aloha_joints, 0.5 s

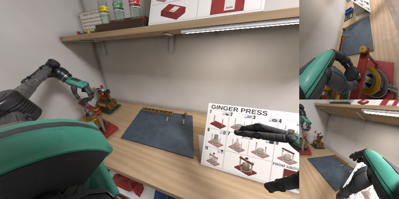R joints 66 65 -61 131 106 -29 -3, 375 1 272, -4 64 -77, 49 68 54, 96, tips 15 -12 123, 21 106 124, 4 106 125, -13 107 122, -28 104 102. L joints 87 107 -67 47 120 -105 -89, 180 727 258, 1 0 -100, -80 60 -1, 41, tips 16 -18 125, 24 -73 126, 6 -73 126, -10 -41 56, -22 -42 51. Torso joints 294. Base. Head 46 26. Camera 99 66 526, 59 64 -48, 71 -70 -5
[1.513, 1.874, -1.175, 0.822, 2.090, -1.827, -1.545, 0.42, 0.016, -0.018, 0.125, 0.024, -0.073, 0.126, 0.006, -0.073, 0.126, -0.010, -0.041, 0.056, -0.022, -0.042, 0.051, 1.144, 1.129, -1.058, 2.285, 1.855, -0.505, -0.053, 1.00, 0.015, -0.012, 0.123, 0.021, 0.106, 0.124, 0.004, 0.106, 0.125, -0.013, 0.107, 0.122, -0.028, 0.104, 0.102, 0.294, 0.000, 0.000, 0.000, 0.799, 0.452]

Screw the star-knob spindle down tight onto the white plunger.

[1.501, 1.858, -1.161, 0.801, 2.074, -1.847, -1.563, 0.54, 0.015, -0.014, 0.125, 0.024, -0.079, 0.126, 0.006, -0.080, 0.125, -0.010, -0.040, 0.060, -0.021, -0.040, 0.055, 1.143, 1.128, -1.058, 2.284, 1.856, -0.506, -0.054, 1.00, 0.015, -0.012, 0.123, 0.021, 0.106, 0.124, 0.004, 0.106, 0.125, -0.013, 0.107, 0.122, -0.028, 0.104, 0.102, 0.294, 0.000, 0.000, 0.000, 0.797, 0.450]
